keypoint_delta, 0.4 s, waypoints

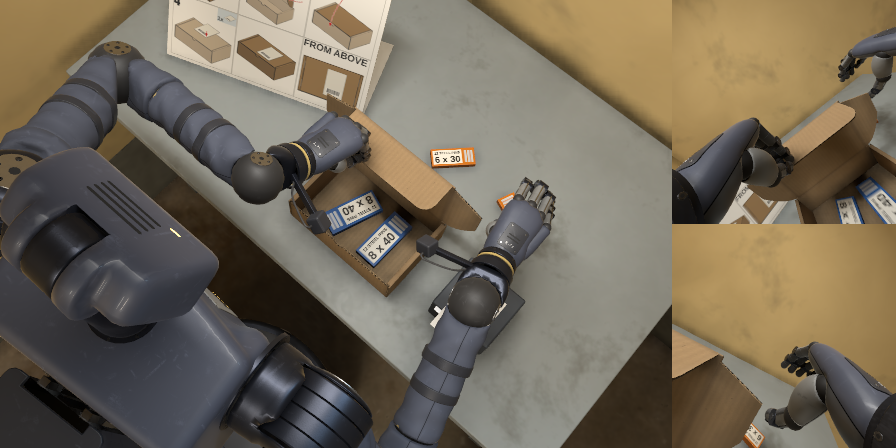R 288 1136 428, 23 79 57, 54 -59 60, 65, tips 15 7 124, 21 86 125, 4 87 126, -12 87 122, -28 89 109. L 40 1098 498, 33 91 24, -70 40 -58, 0, tips 14 -41 124, 21 -50 125, 4 -48 125, -12 -47 122, -28 -49 110. Base. Camera 1332, 0 94 33, 100 0 0

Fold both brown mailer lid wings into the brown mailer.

R500500500497502497502496502t500500500i500500500r500500500l500500500 L508536512502500498502500499t502490497i500505498m500500499r500496500l500497500 B500500500
